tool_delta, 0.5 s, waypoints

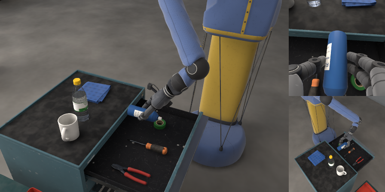R 16 781 959, -53 81 25, 42 0 91, 45, tips 0 -35 176, 15 31 178, -15 32 178. Camera 922, 1 58 81, 100 -2 0

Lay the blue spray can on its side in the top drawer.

R497500505501500500485t500521493i500483495m500484495
